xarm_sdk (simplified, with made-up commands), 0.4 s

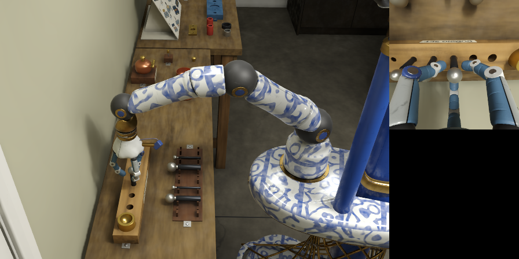R 582 207 93, 0 3 -100, 27 96 3, 33, tips 0 -25 147, 21 12 147, -21 12 147. Base. Camera 149 1090 1060, 19 -75 -63, -97 -26 1
arm.set_servo_cartesian([582.3, 206.8, 92.6, 178.5, -0.7, 164.1])
arm.set_gripper_position(194)
arm.move_thumb(0.0, -24.6, 146.6)
arm.move_index(20.7, 11.8, 146.8)
arm.move_middle(-21.0, 12.1, 146.5)
base.move(0.0, 0.0, 0.0)

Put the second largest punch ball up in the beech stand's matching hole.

arm.set_servo_cartesian([573.6, 204.9, 131.0, 178.5, -0.7, 164.1])
arm.set_gripper_position(219)
arm.move_thumb(0.0, -26.6, 146.6)
arm.move_index(22.7, 12.8, 146.8)
arm.move_middle(-22.8, 13.2, 146.5)
base.move(-0.1, 0.1, 0.0)
